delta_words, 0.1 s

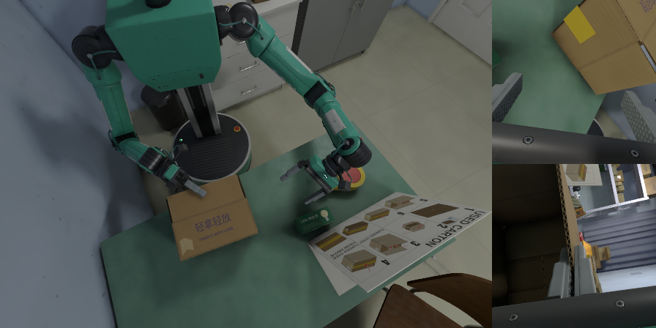R -159 685 209, 84 9 -53, 3 -99 -11, 3. L 145 701 225, -71 62 -33, -69 -55 47, 110. Base. Camera 1658, -3 91 41, 100 3 0

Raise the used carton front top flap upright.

R right 6 up 28 near 14 tipaway 8 tipleft 3 close 2 L right 1 tipaway 0 B500500500
